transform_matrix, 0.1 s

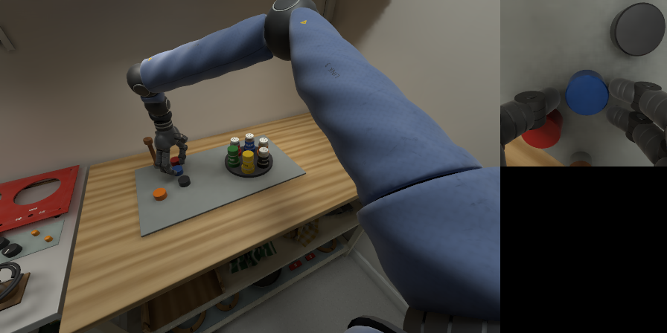R 839 78 909, 0 0 -100, -77 64 0, 46, tips 0 -35 176, 15 34 178, -15 34 178. Base. Camera 139 -28 1433, 73 -23 -64, -30 -95 0
matrix: -0.639 -0.769 -0.003 0.839 -0.769 0.639 0.003 0.078 0.000 0.004 -1.000 0.909; gripper: 0.046; thumb: 0.000 -0.035 0.176; index: 0.015 0.034 0.178; middle: -0.015 0.034 0.178
base: 0.000 0.000 0.000

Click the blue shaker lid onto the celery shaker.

matrix: -0.639 -0.769 -0.002 0.838 -0.769 0.639 0.003 0.077 -0.001 0.004 -1.000 0.897; gripper: 0.036; thumb: 0.000 -0.032 0.176; index: 0.015 0.032 0.178; middle: -0.015 0.032 0.178
